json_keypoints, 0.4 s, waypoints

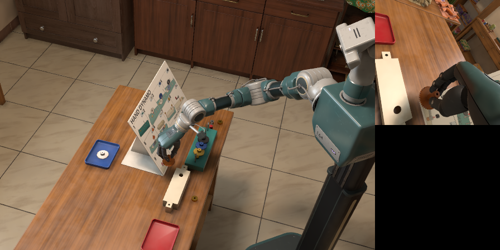R 515 -342 134, 0 -1 -100, 100 8 0, 6, tips 15 34 124, 24 55 126, 7 56 125, -10 42 56, -22 42 51. Base. Camera 969 752 1481, -31 -64 -70, -92 38 6
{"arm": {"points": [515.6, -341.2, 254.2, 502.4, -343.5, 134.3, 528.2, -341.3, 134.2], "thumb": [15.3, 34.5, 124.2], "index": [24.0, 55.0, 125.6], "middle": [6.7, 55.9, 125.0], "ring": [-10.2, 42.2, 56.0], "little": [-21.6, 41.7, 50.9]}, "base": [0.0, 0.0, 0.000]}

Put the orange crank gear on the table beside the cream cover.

{"arm": {"points": [581.4, -302.0, 199.6, 572.2, -303.2, 79.6, 592.1, -301.6, 79.7], "thumb": [16.9, 42.8, 122.0], "index": [22.6, 49.2, 123.6], "middle": [6.3, 52.8, 124.1], "ring": [-10.4, 42.6, 55.8], "little": [-21.2, 41.7, 50.8]}, "base": [0.1, 0.0, 0.000]}
